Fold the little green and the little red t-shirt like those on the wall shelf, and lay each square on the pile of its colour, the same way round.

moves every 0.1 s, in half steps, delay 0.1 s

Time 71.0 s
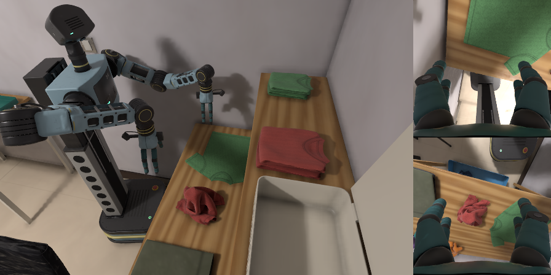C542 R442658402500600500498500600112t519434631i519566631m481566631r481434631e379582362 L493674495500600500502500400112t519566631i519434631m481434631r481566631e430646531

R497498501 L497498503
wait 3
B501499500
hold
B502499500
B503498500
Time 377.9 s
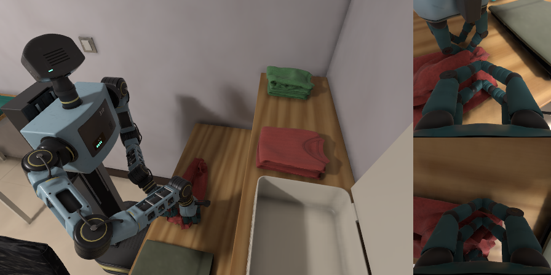C542 R477720371515599499489500401000t519496631i519506631m481505630r481495630e417644319 L454717376563558449437500422000t519503630i519494630m481496629r481505629e390693474

R512500498 L494500504t500474484i500538471
R516498498i500460468m500465473 L491500505
R519500497t500527482 L489500504e502500505
R521500496i500459468 L488500503
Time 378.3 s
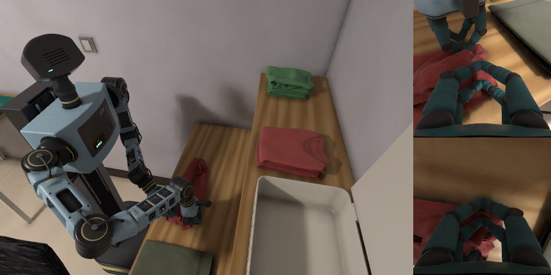C542 R479720371515599499489501401000t519497630i519506632m481505630r481496630e418644320 L453717376563558449437500422000t519503630i519494631m481496629r481505629e390693475

R524500495t500528482m500464473r500536472 L488500503
R524498495 L487500505
R522498494 L487500505
R519500495 L488498503
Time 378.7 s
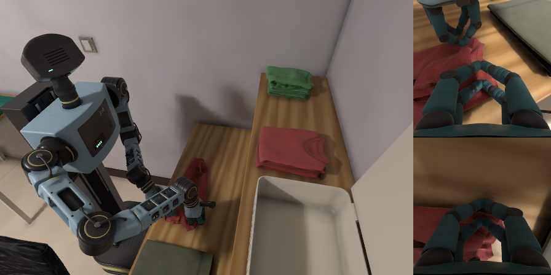C542 R483720370515599499489501401000t519497631i519506632m481505630r481495630e420644322 L451718377563558449437500422000t519503630i519494631m481496629r481505629e389693476

R517500496 L490498502
Ri500458467
R506500501 L497500503
hold
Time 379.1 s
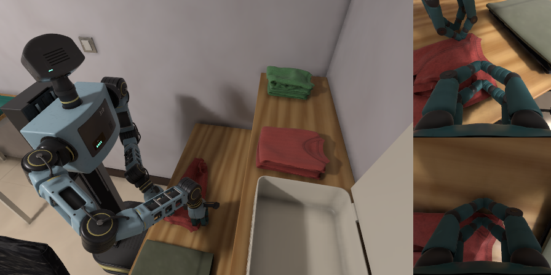C542 R486720369515599499489500401000t519497631i519506632m481505630r481495630e421645323 L450717377563558449437500422000t519503630i519494631m481496629r481505629e388694476

hold
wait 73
R499494502 L499494502
R499486502501498498500 L499486502
R498476504501494498500 L498476504
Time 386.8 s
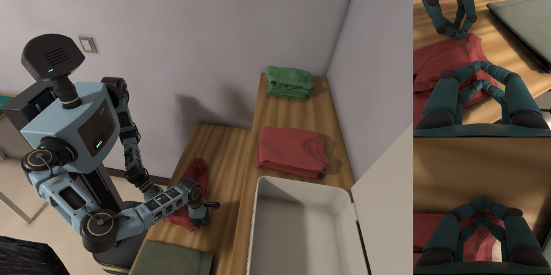C542 R486719369516599499490501401000t519497631i519506632m481505630r481495630e421644323 L450717377563559449437500422000t519503630i519494631m481496629r481505629e388694476

R498470506502490496500m500464472 L498468504
R498466506502488496500 L498466506
R499468508502488494500 L499470506
R500470511502486494500 L502476510
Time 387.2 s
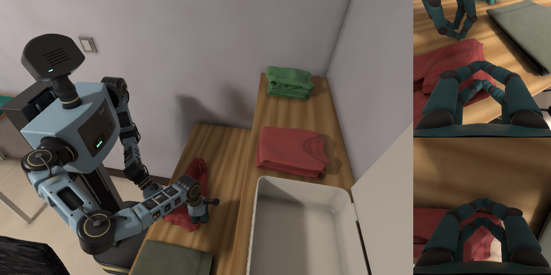C542 R486714370518598501496502400000t519497631i519506632m481505630r481495630e420642321 L450712377563558449437500422000t519503630i519494631m481496629r481505629e388694476

R502476516504484495500t500515490i500473482m500476485r500524485 L505482518
R503478523505480493500t500511493i500478486m500482489r500519489 L510484528t500479486i500536474m500530478r500470478
R504480530506476492500t500508495i500483490m500486492r500515492 L514488539t500485490i500528482m500522485r500477485e511500531
R505480539507470490500t500507495i500487491m500489493r500512493 L518488549498498499500t500491494i500519489m500514492r500486492e511500540
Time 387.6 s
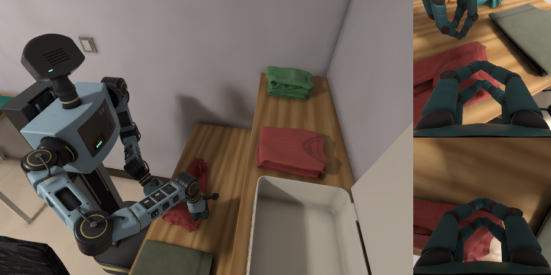C542 R487710373521598506507504400000t519495631i519506632m481506630r481495631e419641320 L452709381563558449437500423000t519503630i519494631m481496630r481505629e388694479

R506480546507468490500t500501498i500496497m500498498r500502498 L523490558t500498498i500509496m500504498r500496498e512500549
R507480553507466488500t500500499i500497498 L524490565499498497500t500500499i500504498m500499499r500501499e509498554
R508480558507464488500 L526492570499498497500t500500499
R509482560508462486500m500497499 L528492575i500503498r500500499
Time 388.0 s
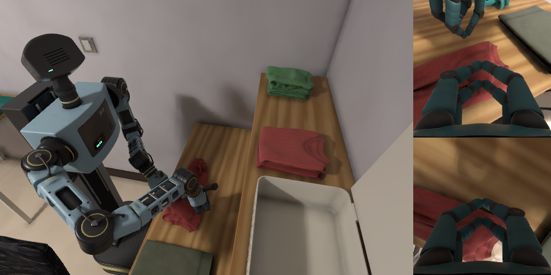C542 R488707381525596514526507404000t519493630i519506631m481507630r481494630e420641321 L456708391564558449437500422000t519506630i519494631m481493630r481507629e390693488

R508484562510460487500 L529494580499498497500
R507488564510462487500r500503499 L529494580r500499500
R507490564510462487500 L527496579499498497500t500502501i500498501m500498502r500503502e508482571
R507492564508464486500 L526496575r500502502e509480569
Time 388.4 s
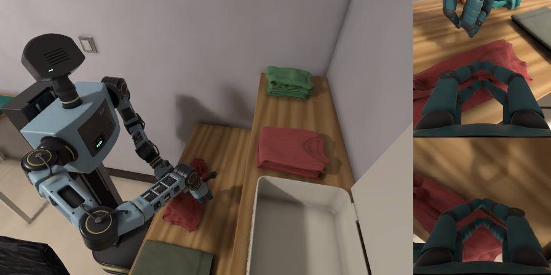C542 R490705391528593524545509411000t519493630i519506631m481507630r481494630e422641323 L460707403565557449438500422000t519507630i519493630m481493629r481508629e390692496

R508492562507466488500 L523498573499498497500m500499502r500500502e506476566
R507494564507466488500 L522498570t500499500i500501500m500502500r500498500e503474564
R505496568509466489500 L519500572499498497500m500503500r500496500e501470564
R505500574509466489500 L521500572t500498498i500507496m500507496r500493496e500466565
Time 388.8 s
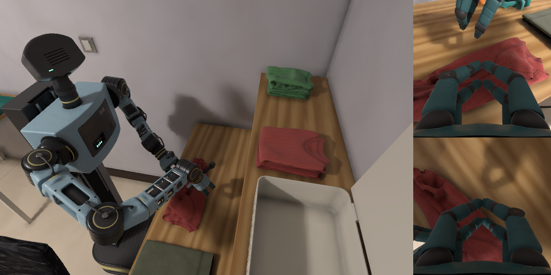C542 R491704402528590533563509423000t519493630i519506631m481507630r481494630e424643327 L464706415565556449438500421000t519508631i519492631m481492631r481508631e391688508

R503502580510464487500 L521502577499496497500t500488493i500521487m500521488r500479488e499462567
R503504584508462486500 L521502581t500479487i500532476m500532476r500468476
R499506589508462486500 L521504581t500485491i500524484m500525484r500475484
R498506591508462486500 L521504581499498497500t500492496i500515492m500515491r500485491
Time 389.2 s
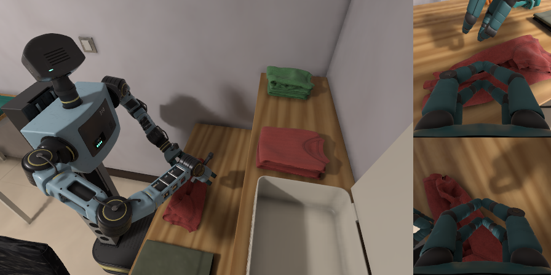C542 R492705417525586545580507441000t519493630i519506631m481507630r481494630e428646336 L468707430567555449440500420000t519506629i519496629m481495629r481505629e391680523

R496508590510462487500 L520504579t500499499i500505497m500505497r500494497
R496510585510464487500 L518506573499498497500t500503501i500499500m500499500r500501500
R494510580510468487500 L516506568
R494510569507472488500 L516506559m500500499r500500499e500454539
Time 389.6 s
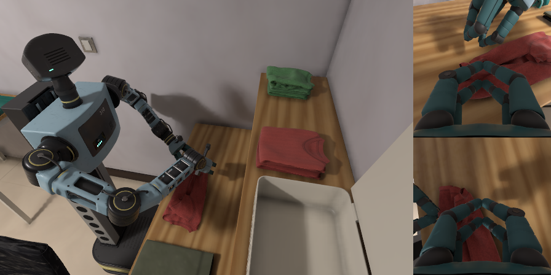C542 R492706433521582554591504460000t519493630i519506631m481507630r481494630e431649345 L472708443568553449440500420000t519509630i519494629m481493630r481507630e390671532

R493512560507476490500i500497498 L513506549498498499500t500496498i500506497m500507496r500493496e502462531
R493512547505482493500 L510506537t500486492i500520487m500521486r500479486e502474520
R492512534504488495500 L507506525t500478486i500531476m500531476r500469476e500484511
R494508519 L503504512t500484491i500524483m500524483r500476483e500492504
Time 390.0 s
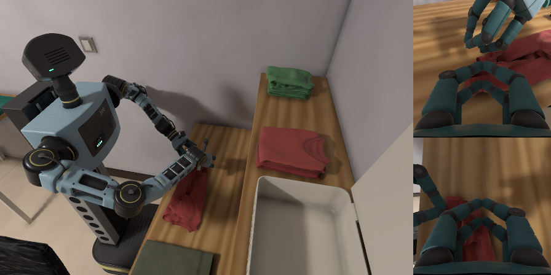C542 R491709442517579559596501471000t519493630i519507630m481507630r481494630e431652352 L474709450568553449441499420000t519506628i519496628m481495628r481505628e390665537

Rr500504499 L500502504t499492496i500515491m500515491r500485491e502498501
Lt499498499i500505497m500506497r500494497e502500501
Rt500510497i500486495m500490495r500510495 Lt500504502i500496501m500497501r500503501
Rt500520491i500472485m500476486r500524485 Lt500504501m500497501r500503501
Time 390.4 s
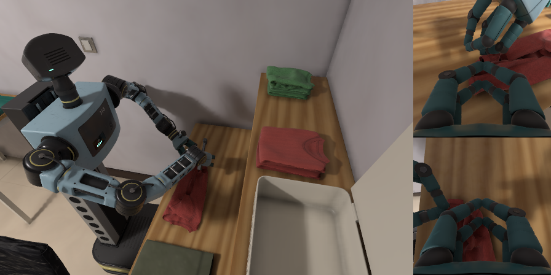C542 R491709443517579559596500472000t519494630i519506630m481507630r481494630e431652353 L474710451568553449441499419000t519508629i519495628m481494628r481507628e390665537

Rt500528483i500462471m500465473r500535472 Lt500503501
Rt500527482i500461469m500465473r500535472 Lt500491496i500513493m500512493r500488493
Rt500527483i500460469r500535473 Lt500481489i500527482m500526482r500474482
R498498495t500522483i500464470r500534473 L497498497t500478486i500530476m500530476r500470476
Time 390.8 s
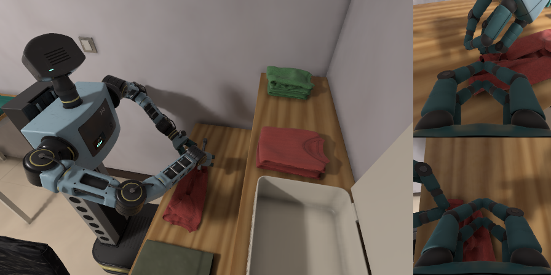C542 R491709443517579559596500472000t519497630i519506631m481505629r481496630e431652353 L474710451568553449441499419000t519507628i519497627m481495627r481506627e390665537

Rt500517488i500470478m500473481r500528480 Lt500485492i500522485m500522485r500478485
Rt500511492i500478486m500481488r500519488 L497498497t500492496i500513492m500513492r500487492
Rt500505497i500488493m500490494r500510494 Lt500498500i500504498m500504498r500496498
Rt500499500i500499498m500499499r500501499 Lt500504502i500495502m500495502r500505502
Rt500499500m500500499r500501499 Lt500504502
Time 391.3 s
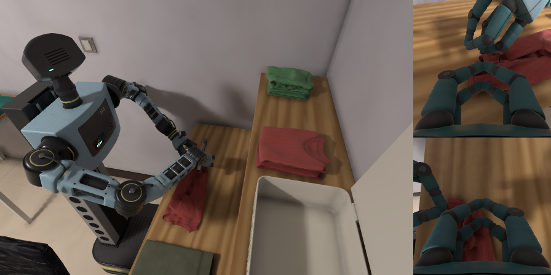C542 R491709442517579559596500472000t519495630i519506630m481506629r481495630e431652353 L474710451568553449441499419000t519508628i519496627m481494627r481506627e390665537

Rr500501499 Lt500503501
R496498498i500498499 Lt500495498i500507497m500507497r500493497
Lt500484492i500522487m500522487r500478487
Rt500497501i500503502m500504502r500497502 Lt500476485i500532476m500533476r500467476
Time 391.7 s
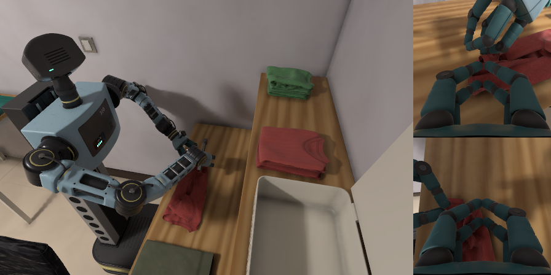C542 R491709442517579559596500472000t519493630i519507630m481507629r481494630e431652353 L474710451568553449441499419000t519508629i519495627m481494627r481507627e390665537

Lt500481488i500527480m500527480r500473480
Ri500502501m500503501r500498501 Lt500487493i500518488m500519488r500481488
Ri500499500m500500501r500501500 Lt500494498i500510495m500510495r500490495
Rt500501500i500497500m500498500r500502500 Lt500501501i500501500m500501500r500499500
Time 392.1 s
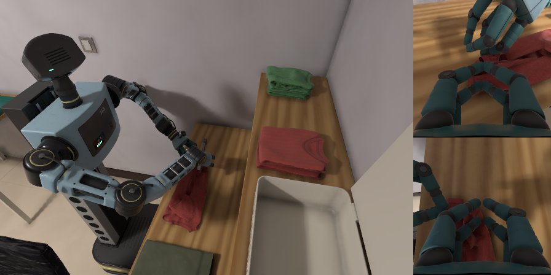C542 R490709442517579559596500472001t519490631i519508631m481510631r481492631e431652353 L474710451568553449441499419000t519508629i519496627m481495627r481506627e390665537

Rt500498500i500499499m500501499r500500499 Lt500504502i500495502m500496502r500504502
Rt500509495i500484491m500485491r500515491 Lm500496502r500504502
Rt500500501i500499500m500499500r500501500 Lt500500499i500499500m500500499r500499500
Rt500501501i500499501r500500501 Lt500488493i500516490m500517490r500483490
Ri500501502m500501502r500499502 Lt500478487i500529479m500530479r500470479
